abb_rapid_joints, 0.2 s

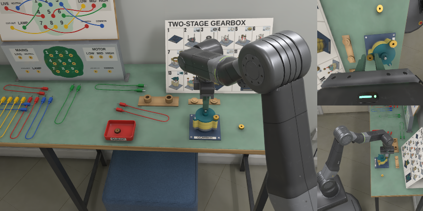R joints -9 38 76 0 66 -59, 599 21 90, 0 0 -100, -92 38 0, 26. Torso joints 405. Base. Camera -88 352 861, 68 -15 -71, -29 -95 -8
MoveAbsJ [-9.1,38.0,75.8,0.2,66.3,-58.5], vmax, fine, tool0;
g_MoveTo 25.6;
Set_torso [405.0];
Set_base [0.0,0.0,0.0];

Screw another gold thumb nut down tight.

MoveAbsJ [-9.1,38.0,75.7,0.1,66.5,-87.9], vmax, fine, tool0;
